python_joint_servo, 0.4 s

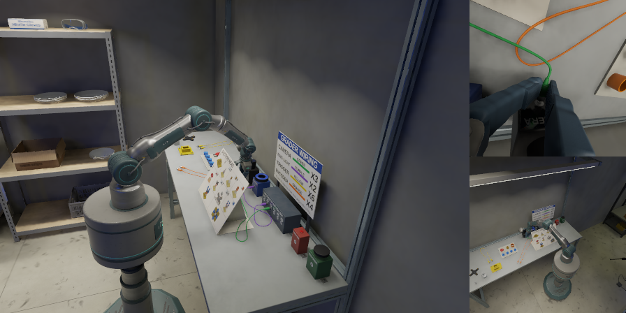R joints -32 59 70 26 48 -2, 590 444 56, -9 32 -94, -28 90 34, 12. Torso joints 281. Base. Camera 467 -1185 957, 4 90 -43, 100 -3 3
arm.servo_j([-0.559, 1.034, 1.227, 0.452, 0.830, -0.043])
arm.gripper.move(0.012)
torso.move(0.281)
base.move(0.000, 0.000, 0.000)

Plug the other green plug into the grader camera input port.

arm.servo_j([-0.556, 1.049, 1.195, 0.447, 0.845, -0.036])
arm.gripper.move(0.000)
